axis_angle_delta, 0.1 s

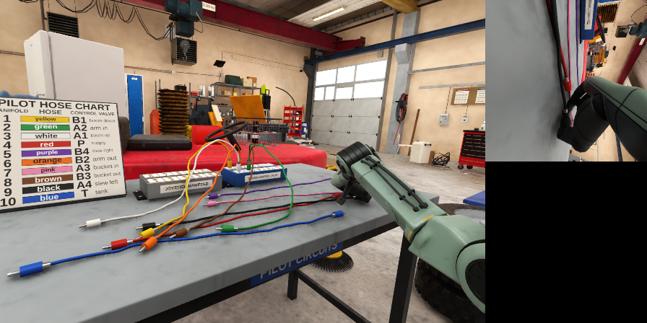R 419 -379 857, -29 -73 -62, 92 -40 3, 3, tips 22 40 128, 24 70 132, 8 54 75, -13 52 67. Camera 133 435 1100, 71 -68 -18, -69 -73 4

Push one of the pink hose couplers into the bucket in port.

position: 0.0 0.0 0.0; gripper: 0.4; thumb: 0.0 0.0 0.0; index: 0.0 0.1 0.0; middle: 0.0 0.0 0.0; ring: 0.0 0.0 0.0
